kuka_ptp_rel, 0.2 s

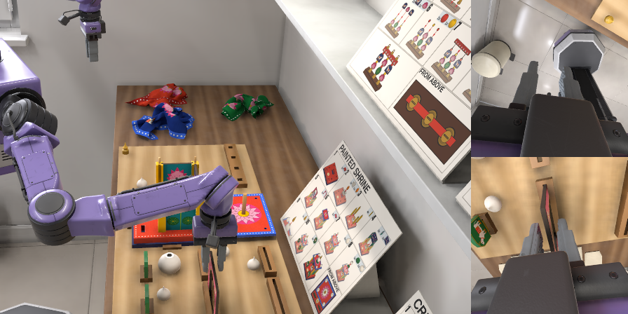R joints 136 111 53 92 -64 -121 -38, 340 -638 123, 0 0 -100, 91 -42 0, 24. L joints 155 59 40 114 -27 -107 65, 432 287 299, 0 0 -100, -17 -99 0, 32. Torso joints 770. Base. Camera -248 -1518 1012, 51 71 -50, 83 -55 6

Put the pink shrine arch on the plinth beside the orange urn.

R: PTP_REL {A1 0.06, A2 0.12, A3 0.05, A4 -0.02, A5 0.02, A6 0.11, A7 -0.17}
R: GRIP(0.0)
